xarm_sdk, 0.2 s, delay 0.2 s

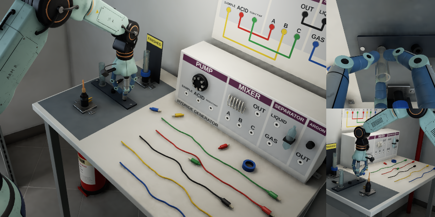R 500 201 914, 1 0 -100, 30 95 0, 11, tips 0 -10 146, 13 6 145, -14 8 146. Base. Camera 19 -720 1641, 47 64 -61, 84 -53 8
arm.set_servo_cartesian([499.7, 201.0, 913.8, 179.9, 0.5, 162.4])
arm.set_gripper_position(66)
arm.move_thumb(0.0, -10.4, 145.7)
arm.move_index(12.5, 6.3, 145.4)
arm.move_middle(-14.0, 8.3, 146.3)
base.move(0.0, 0.0, 0.0)

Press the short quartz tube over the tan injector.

arm.set_servo_cartesian([476.3, 206.9, 967.4, 179.9, 0.5, 162.5])
arm.set_gripper_position(51)
arm.move_thumb(0.0, 9.4, 133.9)
arm.move_index(-12.0, -6.1, 128.9)
arm.move_middle(12.3, -7.1, 127.2)
